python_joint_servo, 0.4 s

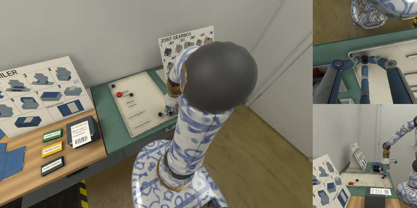R joints -9 0 -35 136 0 44 -77, 315 -127 35, 0 0 -100, 64 77 0, 19, tips 0 -18 147, 15 9 147, -15 9 147. Torso joints 447. Base. Camera 6 118 613, 54 -27 -80, -45 -89 0
arm.servo_j([-0.154, -0.006, -0.618, 2.379, -0.001, 0.772, -1.342])
arm.gripper.move(0.019)
arm.move_thumb(0.000, -0.018, 0.147)
arm.move_index(0.015, 0.009, 0.147)
arm.move_middle(-0.015, 0.009, 0.147)
torso.move(0.447)
base.move(0.000, 0.000, 0.000)

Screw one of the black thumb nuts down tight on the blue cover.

arm.servo_j([-0.153, -0.019, -0.617, 2.371, -0.012, 0.790, -1.439])
arm.gripper.move(0.027)
arm.move_thumb(0.000, -0.023, 0.147)
arm.move_index(0.019, 0.012, 0.147)
arm.move_middle(-0.019, 0.012, 0.147)
